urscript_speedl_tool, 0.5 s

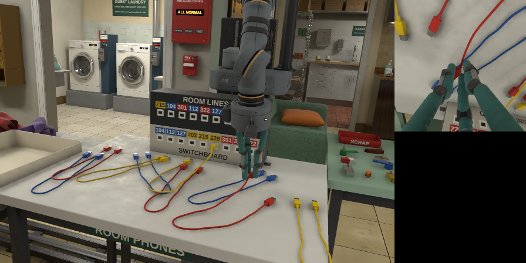R 158 342 872, 9 98 15, -80 16 -58, 18. Base. Camera 396, 1 26 97, 100 -5 0

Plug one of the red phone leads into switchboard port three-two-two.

speedl(in_tool([-0.102, -0.090, 0.000, -0.05, -0.11, -0.64]), a=5)
rq_move(236)
set_base([0.000, 0.000, 0.000])
